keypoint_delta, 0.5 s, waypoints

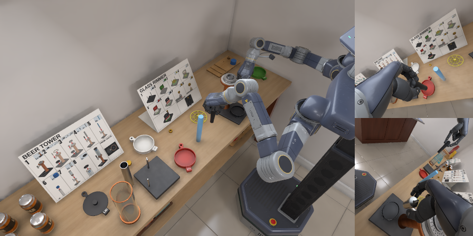R 395 944 1068, 1 100 0, -49 1 -87, 39, tips 15 20 124, 23 74 125, 7 74 125, -10 40 65, -21 39 59. L 165 816 743, 0 100 0, 87 0 -50, 15, tips 15 -31 124, 24 -60 124, 5 -61 125, -10 -43 56, -22 -42 51. Base. Camera 1196, 0 76 65, 100 0 0

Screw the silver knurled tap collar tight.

R500500499471500485527499516t500509500i500492500m500491500r500500501l500500499 L500500500489499506512499493t503474490i497513495m500512495r500501500l501501501 B500500500
